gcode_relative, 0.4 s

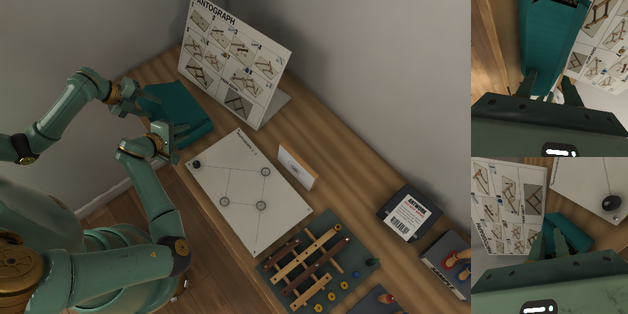R 532 -102 120, 81 -3 -58, -57 -27 -78, 19. L 529 26 148, 49 -42 -77, 75 -24 61, 49. Base. Camera 267 -565 955, 31 30 -90, 60 -79 -6

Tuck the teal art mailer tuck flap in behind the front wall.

T1 G91 G1 X20.5 Y-4.6 Z-15.5 A23.9 B8.8 C-2.1 S0.0
T2 G91 G1 X0.0 Y0.0 Z0.0 A0.0 B0.0 C0.0 S49.2
